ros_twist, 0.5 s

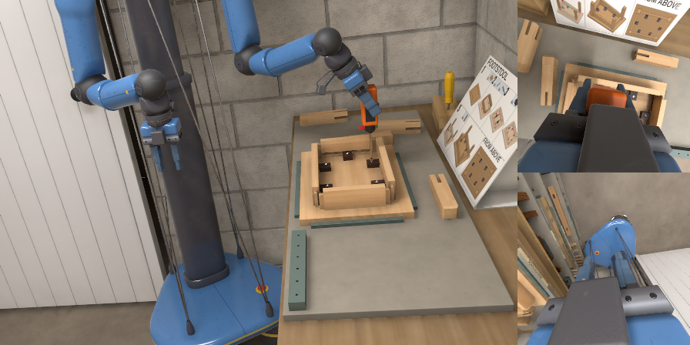R 304 -135 167, 1 0 -100, -50 -87 0, 40. L 449 419 215, 25 44 -86, 87 -49 0, 46. Base. Camera 1602 -407 753, -83 33 -44, 43 89 -13

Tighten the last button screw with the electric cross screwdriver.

right_twist: {linear: {x: 0.000, y: 0.000, z: 0.000}, angular: {x: 0.00, y: 0.00, z: 0.00}}
right_gripper: {position: 0.040}
left_twist: {linear: {x: 0.000, y: 0.000, z: 0.000}, angular: {x: 0.00, y: 0.00, z: 0.00}}
left_gripper: {position: 0.036}
cmd_vel: {linear: {x: 0.000, y: 0.000}, angular: {z: 0.000}}
